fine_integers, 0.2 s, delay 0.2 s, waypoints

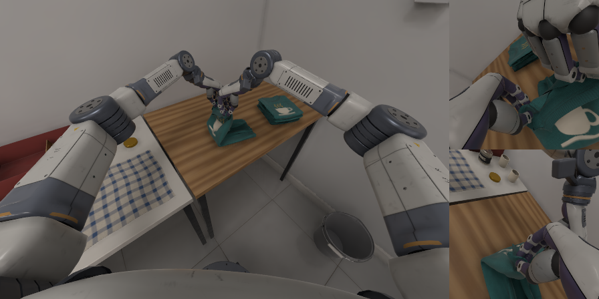R 633 29 171, 2 4 -100, 40 92 4, 1, tips 16 42 122, 21 57 125, 4 57 125, -13 53 121, -27 55 109. L 747 84 139, 4 -9 -100, -52 85 -10, 3, tips 16 -40 123, 22 -58 126, 3 -58 125, -12 -52 122, -28 -54 109. Base. Head 4 48. Camera 128 5 516, 67 5 -74, 7 -100 0
63331,2931,17107,6393,30684,664,60,1636,4157,12241,2121,5716,12521,438,5718,12505,-1278,5250,12111,-2712,5504,10924,74729,8424,13942,-8465,30023,-1492,277,1620,-4006,12310,2164,-5803,12556,347,-5765,12497,-1241,-5226,12166,-2777,-5419,10939,0,0,0,691,8389

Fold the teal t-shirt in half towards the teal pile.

65483,-2360,12566,7453,30425,519,0,1691,5423,11776,2061,4819,12165,435,5219,12304,-1278,5196,12112,-2712,5405,10923,76276,4503,10394,-9271,29674,-1371,0,1743,-5505,11710,2089,-4894,12204,404,-5304,12293,-1242,-5260,12167,-2766,-5458,10940,-1,2,-4,689,8389
